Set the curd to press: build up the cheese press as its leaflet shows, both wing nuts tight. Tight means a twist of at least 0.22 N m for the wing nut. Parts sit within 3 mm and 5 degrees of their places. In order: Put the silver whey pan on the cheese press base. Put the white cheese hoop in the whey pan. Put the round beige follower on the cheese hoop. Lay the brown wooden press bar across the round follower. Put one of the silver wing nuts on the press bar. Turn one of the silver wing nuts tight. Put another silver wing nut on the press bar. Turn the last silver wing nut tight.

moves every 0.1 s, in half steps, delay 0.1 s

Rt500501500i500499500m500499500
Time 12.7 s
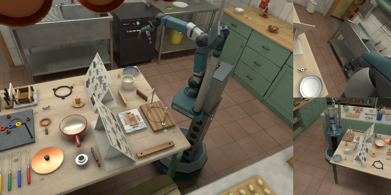C543 R512695637500600501419500559096t515488623i521606624m504606625e608653570

R498512501502500503500t500512501i500488501m500488500
R497532504504500507500t500511501i500486501
R494554506510500515500t500514501i500487500m500488500
R492570507517500523500t500513500i500488500m500488500
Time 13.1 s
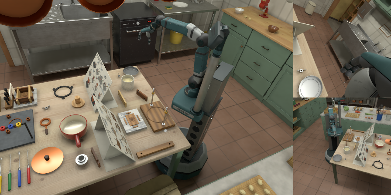C543 R512699638497600503420496559081t515499624i521593625m504596625e609653569

R492586507520500528500t500512500i500488500m500488500
R490602508521502530500t500512500i500488500m500488500
R488612511519502526500t500511500i500488500m500488500
R486616512513500520500t500510500i500488500m500488500
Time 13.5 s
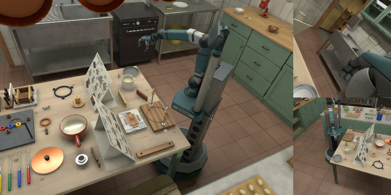C543 R509717640479596516423473558052t515513625i521578625m504581625e613653566

R484618513510500515500t500509500i500488500m500488500
R484618513510500513500t500510500m500488500
R484618513509500511500t500510500i500495500m500495500
R483614514508500510500t500504500i500496500m500495500
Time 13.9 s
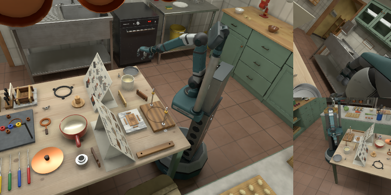C543 R505741643469592524426461555026t515525625i521565625m504566626e605654572

R483610514504500507500t500504500
R484606513502500503500t500504499i500497499m500497499
R488588511t501512497i500492498m500495498
R490562508501500502500t500501500i500501500m500499500
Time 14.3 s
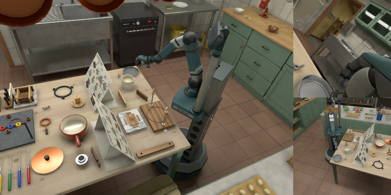C543 R502764646466590526428457554016t515531624i521561625m504563625e589659584

R496534505
Ri500504501m500502501
R500502500
hold
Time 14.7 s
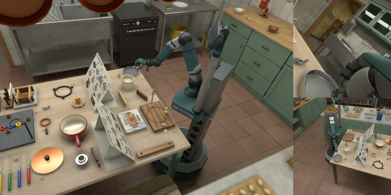C543 R501770646465590527428456554016t515531624i521562625m504562625e583663589

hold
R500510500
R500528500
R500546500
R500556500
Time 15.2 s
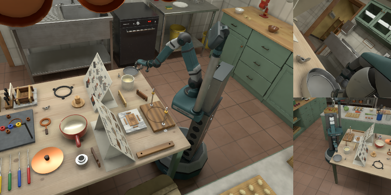C543 R501773646465590526428456554016t515531624i521562625m504562625e581664590

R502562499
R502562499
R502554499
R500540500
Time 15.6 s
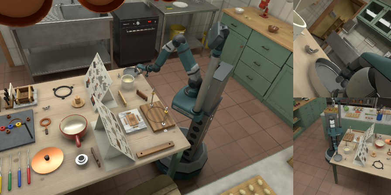C543 R501786646465590526428456554016t515531624i521562625m504562625e573671596

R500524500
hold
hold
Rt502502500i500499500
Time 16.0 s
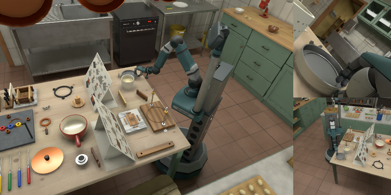C543 R501790646465590527428456554019t513530625i521562625m504564626e570674599

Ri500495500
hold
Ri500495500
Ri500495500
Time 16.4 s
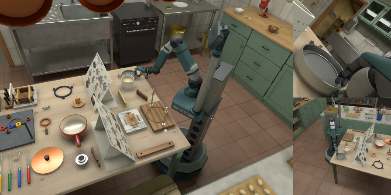C543 R501790646465590527428456554017t513530625i521558625m504564626e570674598

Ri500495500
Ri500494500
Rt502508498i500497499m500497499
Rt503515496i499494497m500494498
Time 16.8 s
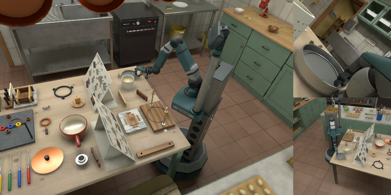C543 R501790646465590527428456554014t513530625i521552626m504564626e570674598

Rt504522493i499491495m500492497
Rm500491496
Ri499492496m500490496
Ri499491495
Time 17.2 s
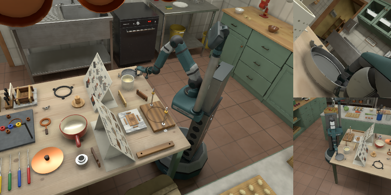C543 R501790646465590526428456554001t514539623i521549624m504561625e570674599

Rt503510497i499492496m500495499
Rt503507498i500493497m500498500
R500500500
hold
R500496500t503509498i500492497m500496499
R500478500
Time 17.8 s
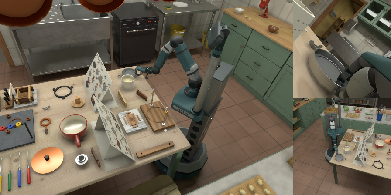C543 R501790646465590526428456554001t513538623i520549624m504559625e570674599

R500458500
R500440500t503511496i499491496m500496498
R501438502
R501446502t503513496i499489495m500495498
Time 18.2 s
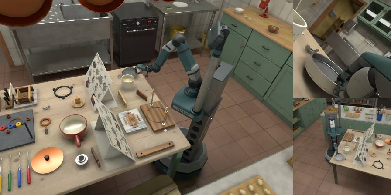C543 R501783646465590526428456554001t513538624i521549624m504559625e574670595

R502460499t504515495i498487494m500494497
R500478500t504516494i497485493
hold
R500498500i500484492
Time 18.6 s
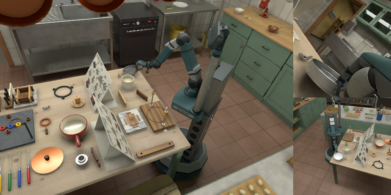C543 R501775646465590526428456554001t512538623i520550625m504558625e580665591

hold
hold
R500496500501500502500
R500490500502502508500
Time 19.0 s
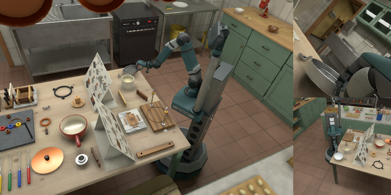C543 R501775646465590526428457554001t512538623i520549624m504558625e580665591

R502480499504504516500
R503474498505504522500t507516495
R503472498506504524500
R503474498506504524500
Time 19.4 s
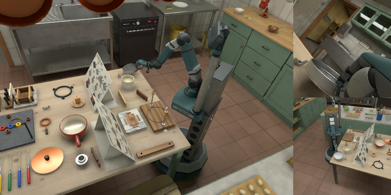C543 R501771646458586529433449555001t512538623i519549624m504558625e580665591

R503474498505504525500
R503478498505504522500m501496498
R502482499504502516500
R500492500503500510500
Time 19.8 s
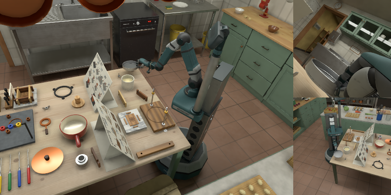C543 R501766646446577533444437554001t512538624i519549624m504558625e580665591

R500496500
R500498500501500502500
hold
R500502500
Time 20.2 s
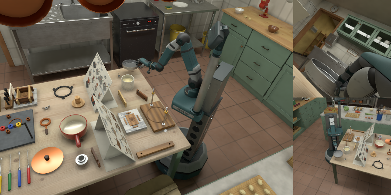C543 R501765646443575534446435554001t512538624i519550624m505558624e580665592

R502520503503500501500i500484492m500497499
R504540507504500503500
R507562508505502502500
R508574510507502501500
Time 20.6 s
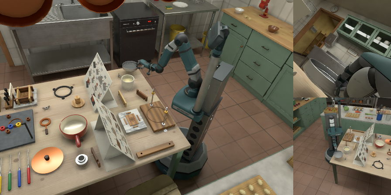C543 R501770647443574536447434553001t512538624i521549625m505558625e577668594

R507570508507502501500
R504558507
R502542503504500503500
R503534501
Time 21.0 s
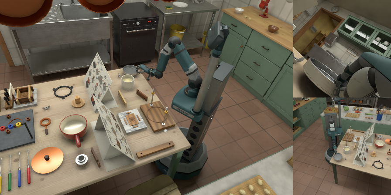C543 R503784649444573539447432551001t512537624i521549625m505558625e567678603

R501526502501500502500
R502522499
R502512499t507516494i498484491
hold
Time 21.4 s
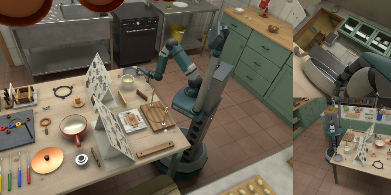C543 R503789649443573539447432550001t513538624i521549624m505558625e564684606

R500500500
hold
R500502500500500500500t505512496i498488494m500497499
R500500500t502504499i499496498m500499499
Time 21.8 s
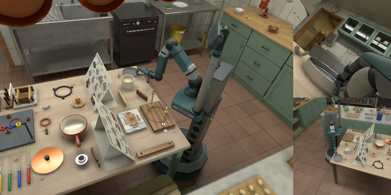C543 R503789649443573539447432550001t513538624i522549624m505559625e563684606

R498496501t500499500i500501500m500501500
Rt499497500i499503500m500503500
Rt499495500i499505500m500505500
Rt501495500i500511500m500504500
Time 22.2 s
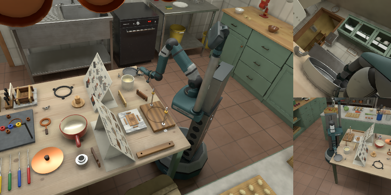C543 R503789649443573539447432550007t513535624i523551624m505561625e564684606

Rt502496500i499510501m499500500
Rt502499500i499507501
hold
R502496499
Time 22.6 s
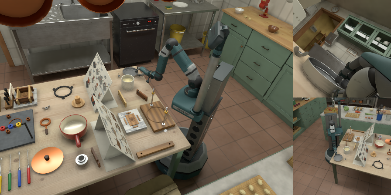C543 R503789649443573539447432550016t515531624i522562625m504562625e564684606

R502476499499500498500
R502454499497500495500
R498436501493498483500
R497428502488498475500
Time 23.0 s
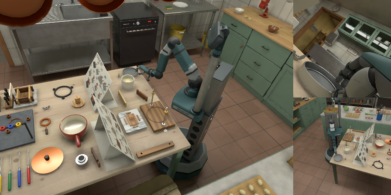C543 R503783649445575538445434551016t515531624i522562625m504562625e567680603

R497430502487496468500
R498438501485496469500
R498454501489496476500
R498470501491498484500
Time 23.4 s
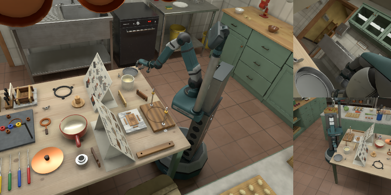C543 R503770649461587530432451555016t515531624i522562625m504562625e580665592

R500486500
R500494500498500497500
hold
hold
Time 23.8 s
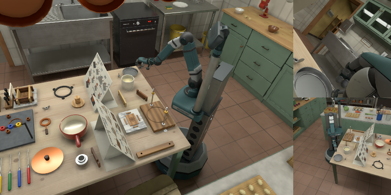C543 R503768649466590527430456556016t515531624i522562625m504562625e585662589

hold
B500500495
B500500485
B500500473
R501500502 B500500463
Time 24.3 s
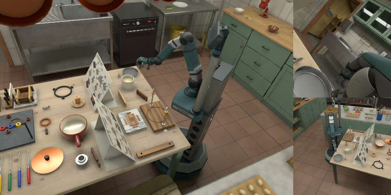C543 R504768651466590528430456557016t515531624i522562625m504562625e585662589

R501500502 B500500453
R501500502 B501500444
R501500502 B501500436
B500500429
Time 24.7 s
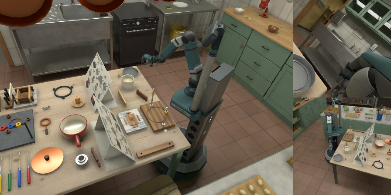C543 R517768666470590532438456565016t515531624i522562625m504562625e590662595

B500500423
B500500419
R501500502 B501500417
B501500415
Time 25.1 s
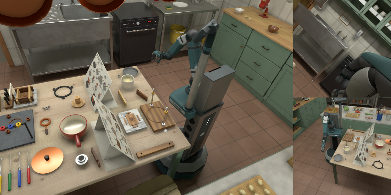C543 R543768687478590537454456577016t515531624i522562625m504562625e599662602

B501500415
B500500417
B500500421
B500500425
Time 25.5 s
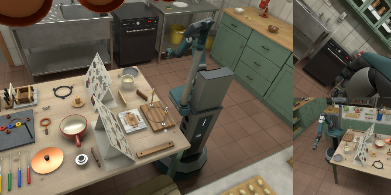C543 R577768703487590542473456586016t515531624i522562625m504562625e611662608

B501500431
B501500439
R500500500 B500500448
B500500457
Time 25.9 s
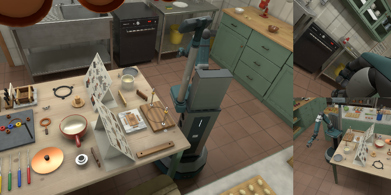C543 R607768711496590543491456590016t515531624i522562625m504562625e621662610

B500500467
R500500500 B500500478
R498500501 B500500488
R497500499 B503500497
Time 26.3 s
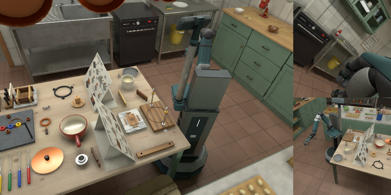C543 R623768712500590544500456590016t515531624i522562625m504562625e627662610

B508500503
B515500506
B523500508
B531500509
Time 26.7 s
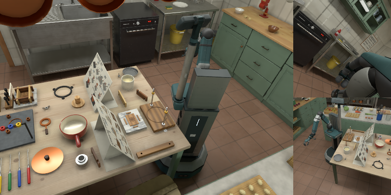C543 R622768715500590544500456590016t515531624i522562625m504562625e626662613

B538500511
B544501513
B550501516
B556501516
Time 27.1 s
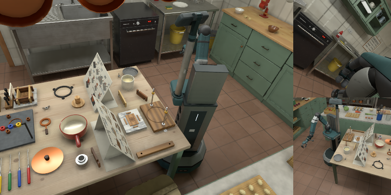C543 R617768729499590544497456590016t515531624i522562625m504562625e624662628

B562501517
B566501519
B570501520
B572501521
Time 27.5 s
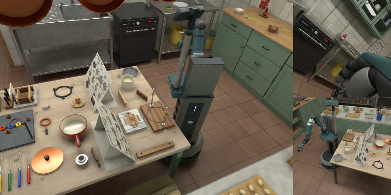C543 R607768753496590543493456590016t515531624i522562625m504562625e619662652

R498500501 B575502522
B576502522
B577502521
R500500500 B576501521
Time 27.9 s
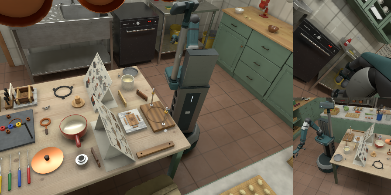C543 R592768782494590543487456589016t515531624i522562625m504562625e611662682

B576501521
B574502522
B572502522
B568501519
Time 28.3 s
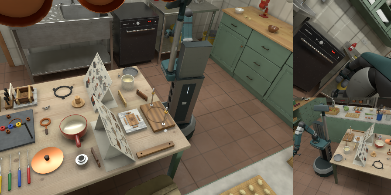C543 R576768810491590543482456588016t515531624i522562625m504562625e601662712

R502500499 B564501516
B559501518
B554501516
B548501513
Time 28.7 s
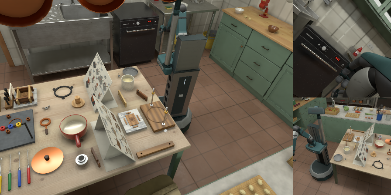C543 R561768834489590542477457587016t515531624i522562625m504562625e591662737

B542501512
B536501510
B529500507
B521500504
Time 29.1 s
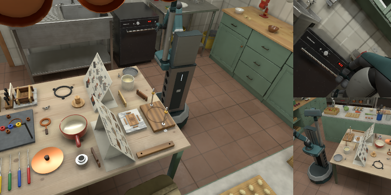C543 R550768849487590542474457586016t515531624i522562625m504562625e583662753

B513500504
hold
B495500508
B484500520
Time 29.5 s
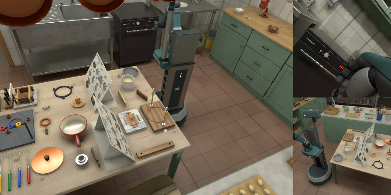C543 R546768855487590541473457586016t515531624i522562625m504562625e581662759

B472499535
R498496497 B461499549
B452498559
R501498497 B445497568
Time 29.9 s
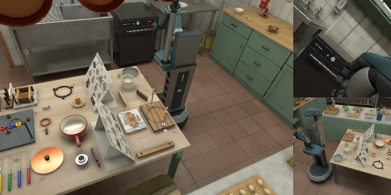C543 R538768841483590540466457583016t515531624i522562625m504562625e580662748

B439496576
R499500498 B435495579
B434495580
R499500498500500500500 B434495579
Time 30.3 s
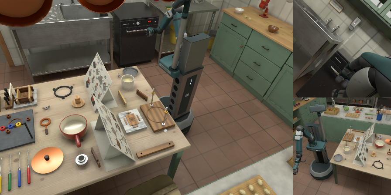C543 R522768803475590536450456575016t515531624i522562625m504562625e583662722

B437495575
B442496570
B450497559
R499500503 B458498549
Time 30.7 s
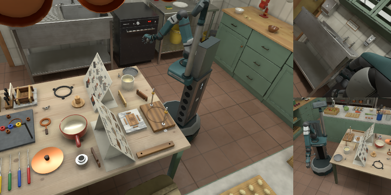C543 R515768761468590530434456562016t515531624i522562625m504562625e591662695

R499500503 B468498537
R499500503 B480499524
B491499510
R498504505
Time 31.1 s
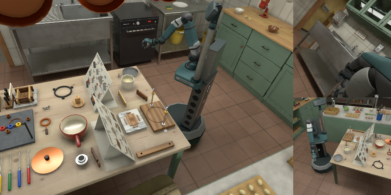C543 R515767739465590526428456554016t515531624i522562625m504562625e598662682

hold
hold
hold
R497498479500496500500
